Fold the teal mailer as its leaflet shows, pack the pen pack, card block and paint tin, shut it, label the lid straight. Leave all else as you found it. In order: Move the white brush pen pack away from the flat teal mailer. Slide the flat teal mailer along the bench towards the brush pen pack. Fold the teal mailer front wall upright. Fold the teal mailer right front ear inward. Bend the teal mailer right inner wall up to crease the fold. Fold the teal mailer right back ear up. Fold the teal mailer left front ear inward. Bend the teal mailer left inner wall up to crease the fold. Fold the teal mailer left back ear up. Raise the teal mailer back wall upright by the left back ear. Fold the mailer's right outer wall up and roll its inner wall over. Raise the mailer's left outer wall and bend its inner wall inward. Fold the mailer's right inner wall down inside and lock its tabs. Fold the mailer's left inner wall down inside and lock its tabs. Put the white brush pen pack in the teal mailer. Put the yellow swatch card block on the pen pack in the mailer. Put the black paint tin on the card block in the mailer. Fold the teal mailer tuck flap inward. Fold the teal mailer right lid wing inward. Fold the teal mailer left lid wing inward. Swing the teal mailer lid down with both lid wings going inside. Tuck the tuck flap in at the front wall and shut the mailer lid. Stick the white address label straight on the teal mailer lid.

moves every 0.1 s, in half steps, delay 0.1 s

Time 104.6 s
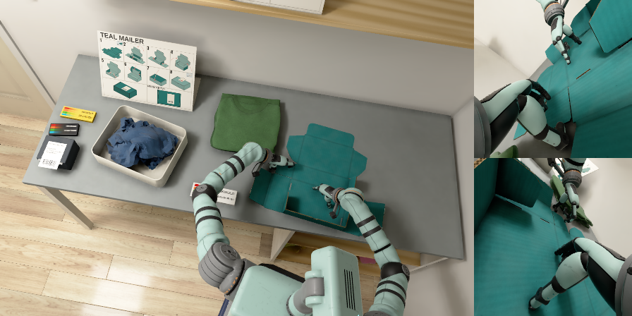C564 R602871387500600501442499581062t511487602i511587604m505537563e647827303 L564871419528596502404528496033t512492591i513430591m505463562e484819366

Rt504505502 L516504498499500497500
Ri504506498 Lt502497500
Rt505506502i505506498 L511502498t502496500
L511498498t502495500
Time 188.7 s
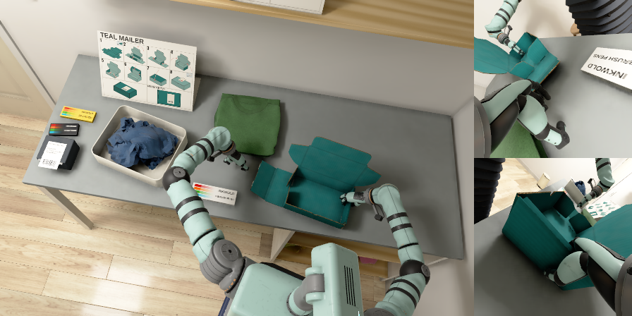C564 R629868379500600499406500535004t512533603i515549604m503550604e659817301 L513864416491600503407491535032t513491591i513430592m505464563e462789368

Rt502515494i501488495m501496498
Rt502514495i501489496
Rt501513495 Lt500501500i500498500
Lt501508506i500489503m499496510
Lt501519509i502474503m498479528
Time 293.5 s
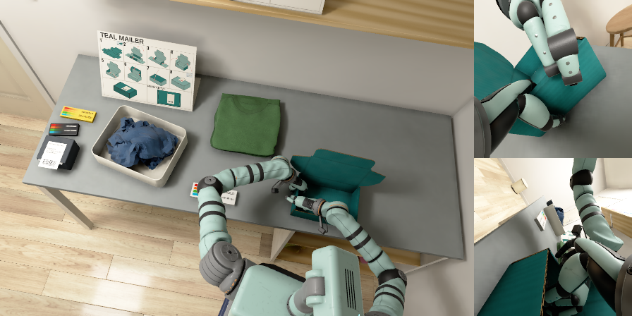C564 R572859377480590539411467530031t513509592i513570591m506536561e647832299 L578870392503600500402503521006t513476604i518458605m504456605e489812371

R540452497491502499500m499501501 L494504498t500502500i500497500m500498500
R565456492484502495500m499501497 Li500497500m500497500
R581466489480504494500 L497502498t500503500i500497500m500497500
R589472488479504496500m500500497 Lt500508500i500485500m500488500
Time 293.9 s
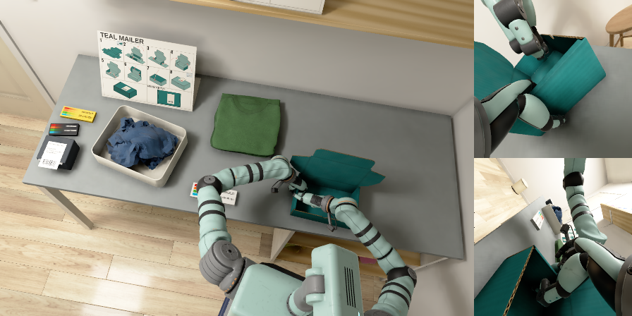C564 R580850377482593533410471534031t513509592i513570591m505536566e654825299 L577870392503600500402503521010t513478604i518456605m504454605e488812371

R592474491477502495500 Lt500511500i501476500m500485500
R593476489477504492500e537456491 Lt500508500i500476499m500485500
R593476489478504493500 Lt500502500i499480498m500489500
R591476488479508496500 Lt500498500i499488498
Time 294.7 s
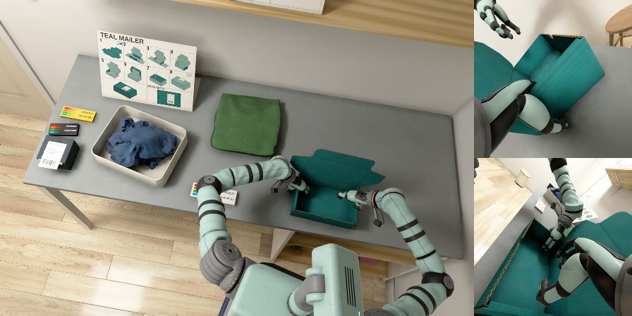C564 R621841371493600505415491553031t513509592i513570591m505536563e672806291 L577870392503600500402503521040t513485604i517430604m503436604e488812371

R555492481494532494500 Li501506500
R552494482494532494500 Li501504500m500498501
R551496481494532494500 Li500504500
R539496485496524495500 Lm500499501
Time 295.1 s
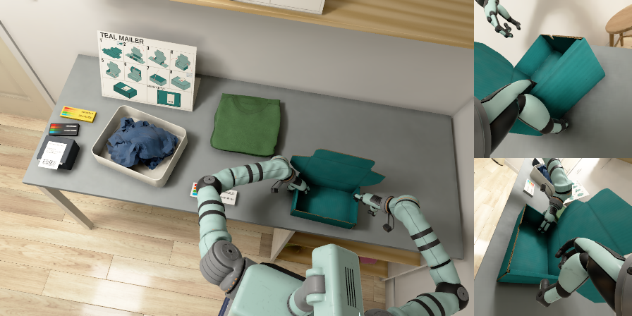C564 R634840367498600501431498572031t513509592i513570591m505536563e677800282 L577870392503600500402503521037t513485604i518437605m503435605e488812371

R516496494
R501496498498502499500 Lm501499501
Li500500501
hold
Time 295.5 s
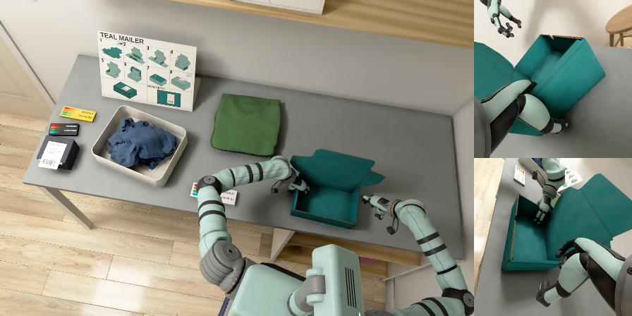C564 R639839365500600499439501579031t513509592i513570591m505536563e679798279 L577870392503600500402503521035t513485604i518439605m503436605e488812371

R505500489500508500500 L498492499t500505500i500493500m500493500
R515502469500524500500 L498476499t500511500i500485500m500486500
R523502458500534500500 L498448499t500516500i500481499m500484499
R526500453500534500500 L497426501500502500500t500515500i500482499m500484499
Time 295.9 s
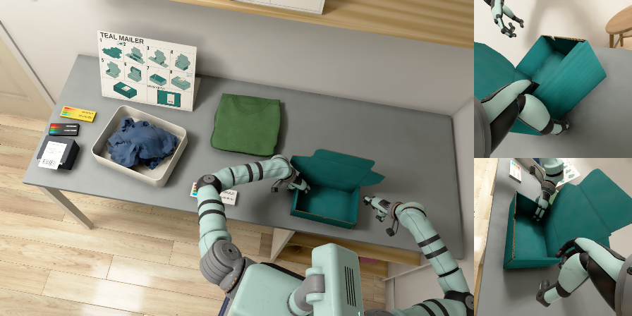C564 R641840362500600499447501585031t513509592i513570591m505536563e681797275 L577868392503600500402503521046t513489604i518432606m504429606e487811371

R526500453500534500500 L492416502500500500500t500516499i500487499m500486499
R524502456500536500500 L483416504500494500500t500512499i500492499
R524504456498536499500 L468436501499486502500i500496499
R522504455498536499500 L449466498499474502500m500499500
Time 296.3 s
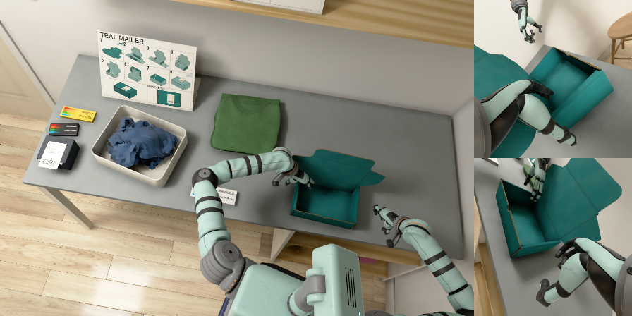C564 R647841352500600500472500596031t513509592i513570591m505536563e683792263 L575850393503600501402503519081t512509604i518412605m504411605e483801374

R522502455500536500500 L436486496500466500500
R525500454500534500500 L433496492498464499500
R518498464500526500500 L435498494498464499500
R505498484500512500500 L435498494500466500500
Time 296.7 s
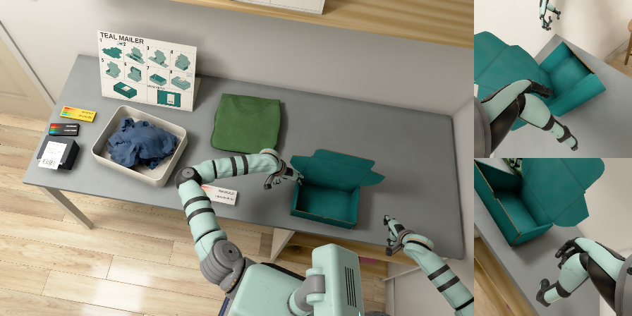C564 R653842342500600499499501600031t513509592i513570591m505536563e684787252 L563846392503600501400503495081t513511603i518411604m504410605e469795371

L435498494500466500500
R500498500 L436498496500464500500
L436496496499464502500
L436496492499466502500
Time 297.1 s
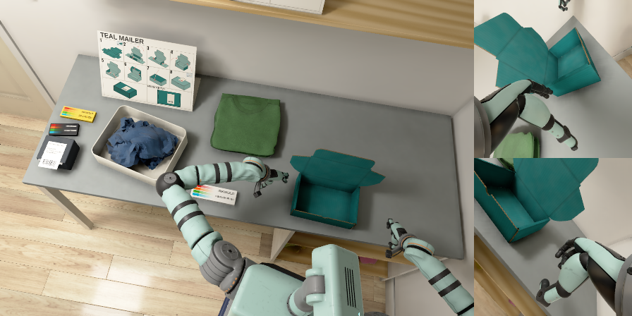C564 R654842340500600499504501600031t513509592i513570591m505536563e684786250 L548846391503600502405503468081t513511603i518411604m504410605e455790363

L436498492500464500500
L435498494500464500500
R498498499 L435498494500464500500
L437496495500464500500
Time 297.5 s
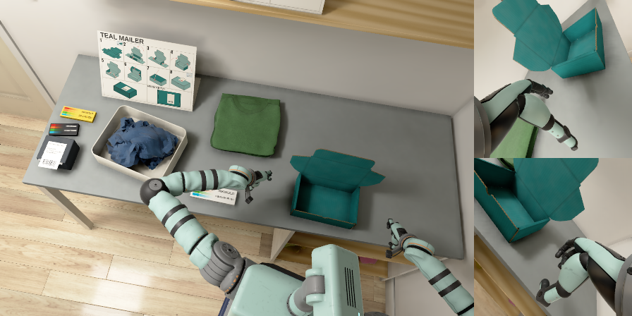C564 R654842340500600499504501600031t513509592i513570591m505536563e684785250 L534846390502600502418503443081t513511603i518411604m504410605e445784355

L437496495499466502500
L435498494499466502500
L435498494500464500500
L437496495500464500500
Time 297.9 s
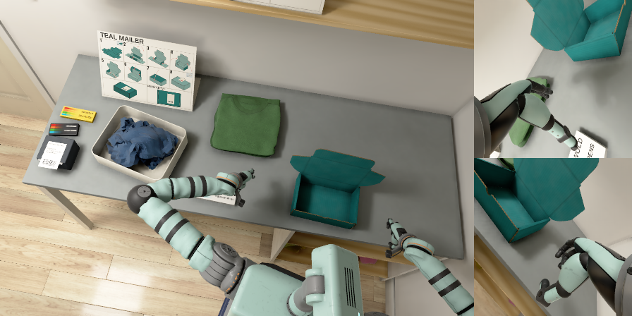C564 R654842340500600499504501600031t513509592i513570591m505536563e684786250 L519846389501600503436503423081t513511603i518411604m504410605e438776347

L435498494499464502500
L435498494499464502500
L435504494500464500500
L438514493500464500500
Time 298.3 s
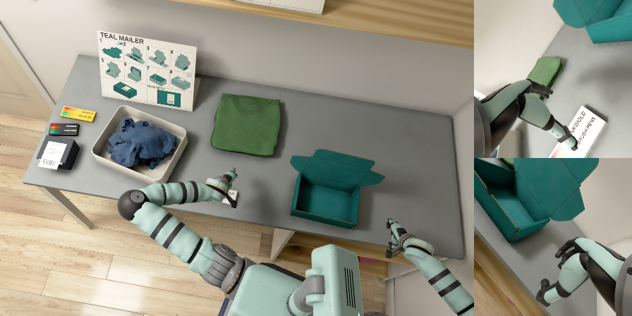C564 R654842340500600499504501600031t513509592i513570591m505536563e684786250 L505846388500600503460502408081t513511603i518411604m504410605e435767339

L448540495499470502500
L469572496501484503500
L488570497502494501500
L495534497
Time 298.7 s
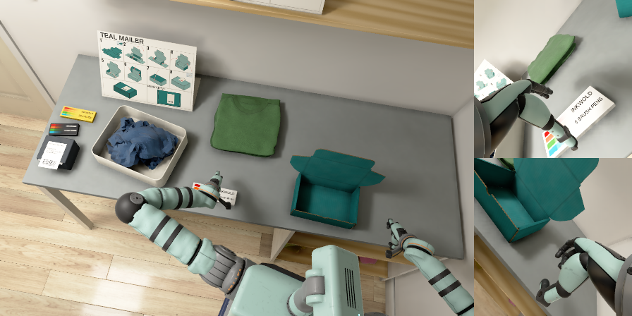C564 R654842340500600499504501600031t513509592i513570591m505536563e684786250 L494855387500600502480502402081t513511603i518411604m504410605e434769338

hold
hold
hold
hold
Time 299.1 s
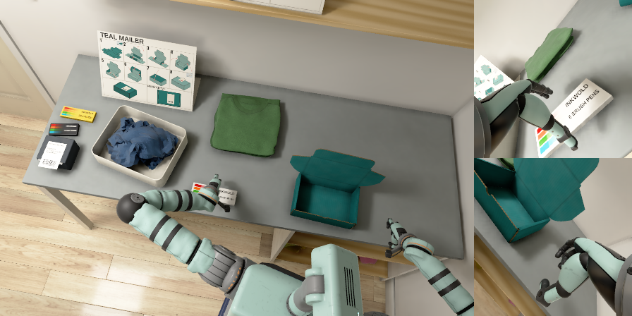C564 R654842340500600499504501600031t513509592i513570591m505536563e684786250 L494860387500600503481503402081t513511603i518411604m504410605e433773339

hold
R501498498
L498496499
hold
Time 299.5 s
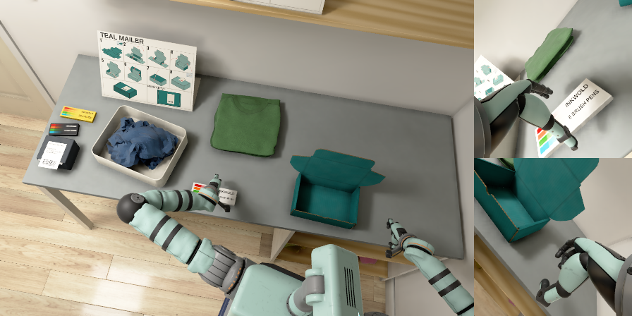C564 R654842340500600499504501600031t513509592i513570591m505536563e684786250 L494860387499600503481503402081t513511603i518411604m504410605e433773339

hold
hold
L494530501500498500500t500493502i500505501m500505500
L493558503
Re500502500 L494548501500498500500m500505501e502540511
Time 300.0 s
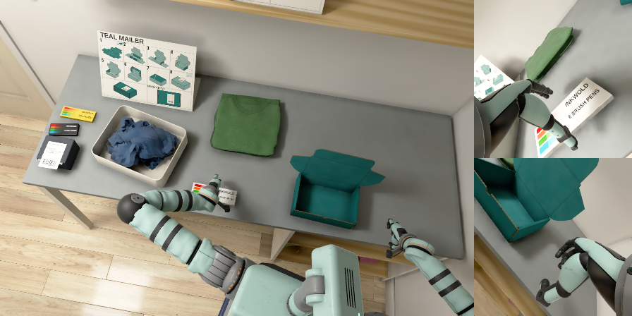C564 R654842340500600499504501600031t513509592i513570591m505536563e684786250 L493863387499600503482503402081t513510603i518412605m504411605e433775339

L496526499i500506500m500506500
L499510497t500497500
Li500505500m500505500
Li500505500m500505500
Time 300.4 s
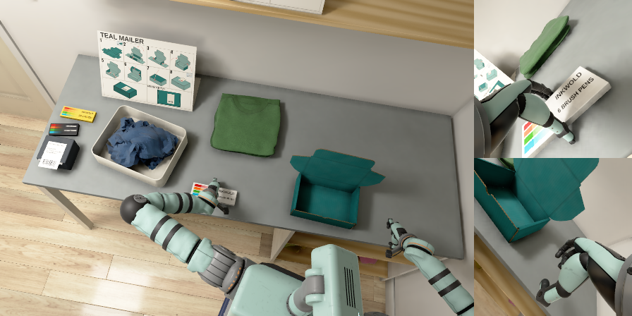C564 R654842340500600499504501600031t513509592i513570591m505536563e684786250 L493870387499600503482502402073t512504605i518420605m504418605e434782341

Lt501497499i500505500m500505500
Lt500496500i500505500m500505500
Lt500494500i500505500m500505500
L498498499t500493500i500505500m500505500
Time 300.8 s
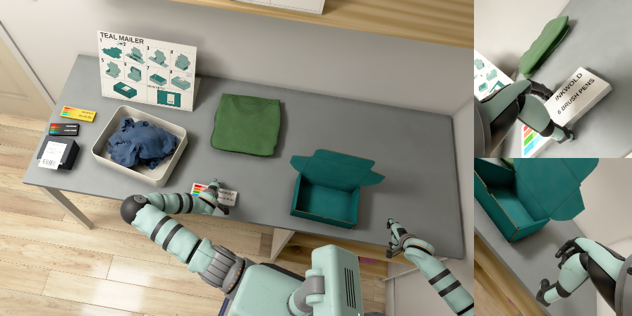C564 R654842340500600499504501600031t513509592i513570591m505536563e684786250 L493870387499600502482502402065t513502604i518425605m504424605e434782341

Li500505500m500505500
Lt500498500i500501500m499500500
Lt500490501i500505500m500502500
Lt500489501i500506500
Lt500496500i500502500m500501500
Lt500501500i500499500m500499500
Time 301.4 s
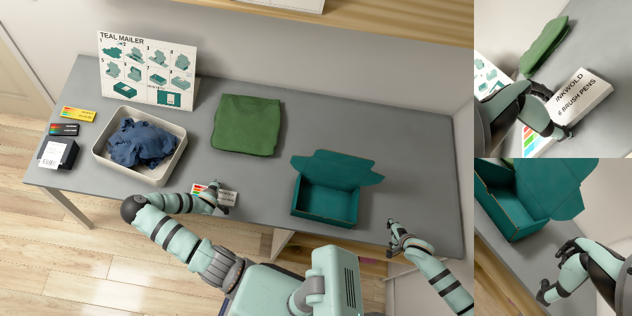C564 R654842340500600499504501600031t513509592i513570591m505536563e684786250 L493870387499600502482502402060t513499604i518428605m504427605e434781341

Lt500502500i500498500
Lt500503500i500498500m500498500
Lt500503500i500497500m500497500
Lt500506500i500493500m500493500
Lt500508499i500491500m500491500
Lt500507499i500492500
Lm500496500
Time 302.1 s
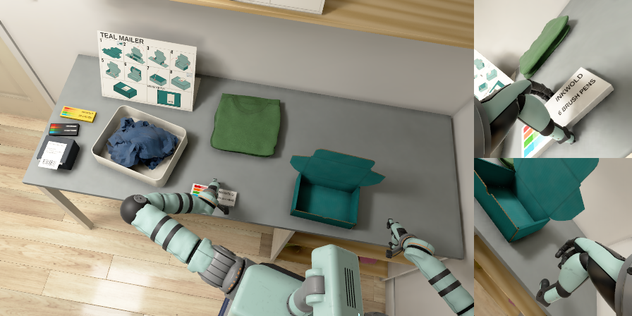C564 R654842340500600499504501600031t513509592i513570591m505536563e684786250 L493870387499600503482502402074t512506604i518420605m503420605e434782341

Lt500501500m500498500
Lt500498501
Lt500497501
Lt500497501
Lt500497501
Lt500495501i500504501m500502500
Lt500488503i500509502m500505500
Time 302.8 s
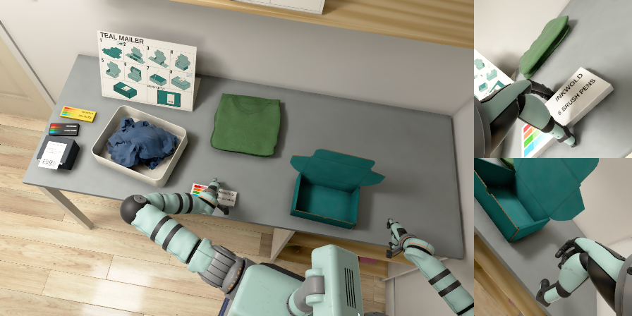C564 R654842340500600499504501600031t513509592i513570591m505536563e684786250 L493870387499600503482502402080t512508604i518416605m503416605e434782341

Lt500484503i499511502m500506500
Lt500501500i500497499m500498500
Lt501506499i500495499m500502500
Li500493498m500505499
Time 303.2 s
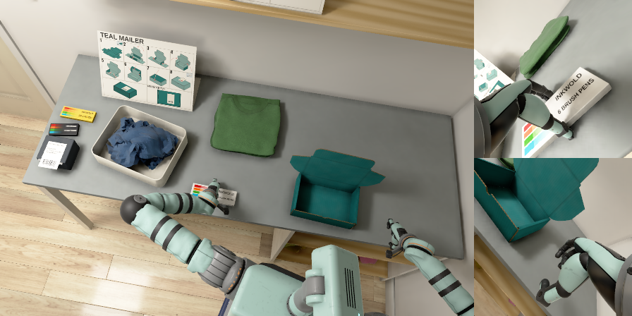C564 R654842340500600499504501600031t513509592i513570591m505536563e684786250 L493870387499600502482502402065t512500606i517423607m503420605e434781341

Lt500505499m500504500
Lm500505500
Li500499500m500505500
Lm500505500
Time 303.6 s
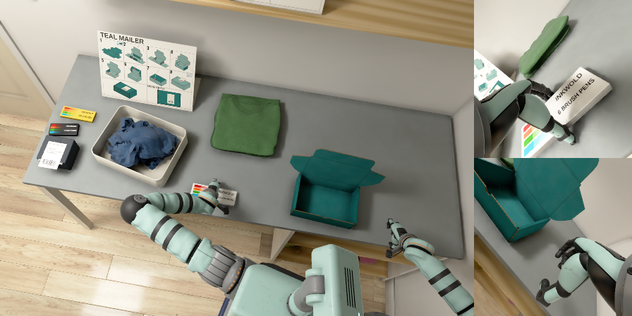C564 R654842340500600499504501600031t513509592i513570591m505536563e684786250 L493870387499600502482502402073t512506605i517417605m503424605e434782341

Lm500505500
Lm500505500
Lm500505500
Lm500505500
